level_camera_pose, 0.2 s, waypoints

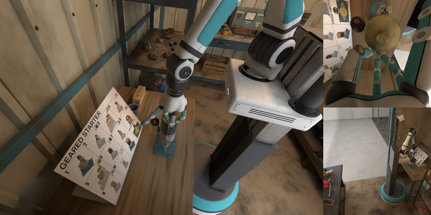R 76 475 414, 1 100 -1, 61 -1 -79, 19, tips 0 -18 146, 113 -37 129, 10 14 146, -10 14 146, -112 -36 130. Camera 1498, 6 70 72, 100 -8 0
R519619353501600499561499421019t500500500i500500500m500500500r500500500l500500500

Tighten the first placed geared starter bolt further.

R519619354500600500590500456019m501500500r500500501l499500499
